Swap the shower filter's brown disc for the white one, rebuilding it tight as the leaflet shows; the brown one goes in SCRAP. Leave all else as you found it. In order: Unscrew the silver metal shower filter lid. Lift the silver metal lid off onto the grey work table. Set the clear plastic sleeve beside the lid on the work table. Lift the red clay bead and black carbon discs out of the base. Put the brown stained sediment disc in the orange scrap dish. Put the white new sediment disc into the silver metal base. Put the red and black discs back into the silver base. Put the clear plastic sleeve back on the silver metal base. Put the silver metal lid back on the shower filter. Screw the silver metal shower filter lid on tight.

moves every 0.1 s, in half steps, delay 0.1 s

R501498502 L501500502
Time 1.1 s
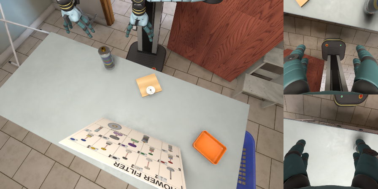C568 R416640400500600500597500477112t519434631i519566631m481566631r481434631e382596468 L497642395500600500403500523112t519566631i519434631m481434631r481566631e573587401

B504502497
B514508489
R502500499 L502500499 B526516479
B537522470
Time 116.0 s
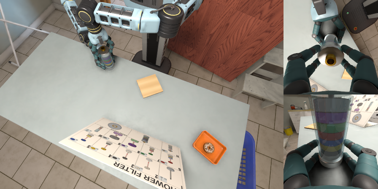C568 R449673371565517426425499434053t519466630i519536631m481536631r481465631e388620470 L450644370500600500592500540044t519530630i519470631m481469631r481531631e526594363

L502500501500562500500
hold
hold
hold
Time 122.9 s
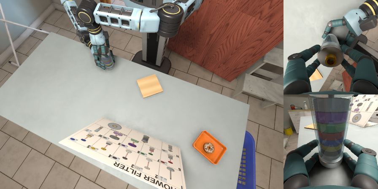C568 R449673371565517426425499434053t519466631i519535631m481536631r481465631e388620470 L450645370500600500512500599044t519530631i519470631m481470631r481530631e526593363

L504498501500650500500
L504498501500650500500
L504498501502650501500
L502498501502642501500
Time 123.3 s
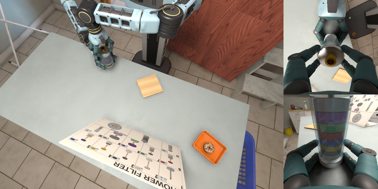C568 R449673371565517426425499434053t519466631i519535631m481536631r481465631e388620470 L450645370500600499580501560044t519530631i519470631m481470631r481530631e526594363

L502498501500604500500
L501498502500560500500
L503498503
hold
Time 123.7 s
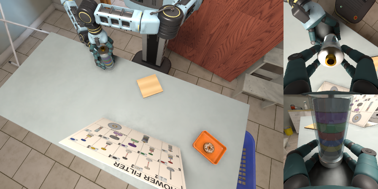C568 R449673371565517426425499434053t519466631i519535631m481536631r481465631e388620470 L450645370500600500599500510044t519530631i519470631m481470631r481530631e526595363

hold
hold
L504498501500498500500t499489498i501518495m501517495r501483496
L502498501500492500500t500496500i500506499m500506499r500494499
L502498501500478500500t500501500i500499500m500499500r500501500
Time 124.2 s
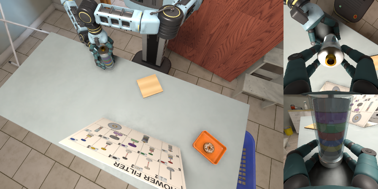C568 R449673371565517426425499434053t519466631i519535631m481536631r481465631e388620470 L450645370500600500600500508044t519530631i519470631m481470631r481530631e526595363

L502498501500460500500t500503500i500497500m500497500r500503500
L504498501500426500500t500505500i500495500m500495500r500505500
L503498503500394500500t500506500i500493500m500492500r500507500
L503498503500372500500t500505500m500494500r500507500
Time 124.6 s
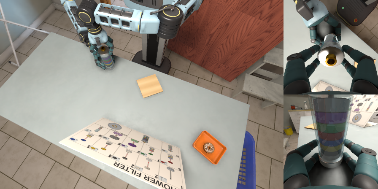C568 R449673371565517426425499433053t519466631i519535631m481536631r481465631e388620470 L450645370500600500596500527051t519534631i519467631m481467631r481533631e526595363

L504498501500360500500t500502500i500497500m500497500r500503500
L504500501499354502500
L502500501499352502500
L502500501499352502500r500499500e499488502
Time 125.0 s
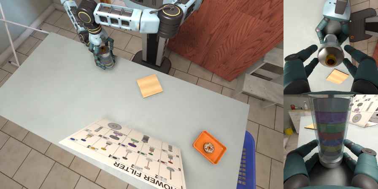C568 R449673371565517426425499433053t519466631i519535631m481536631r481465631e388620470 L450645370500600500555500584060t519538631i519462631m481462631r481539631e526594363

L502498501499354502500
L504498501499354502500
L503498503502354501500
L504498501502352501500
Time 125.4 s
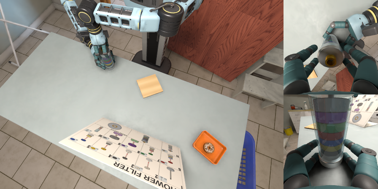C568 R449673371565517426425499433053t519466631i519535631m481536631r481465631e388620469 L450645370500600499478501598060t519538631i519462631m481462631r481538631e526592363

L502498501500352500500
L504498501500352500500
L503498503500352500500
L503500503500352500500
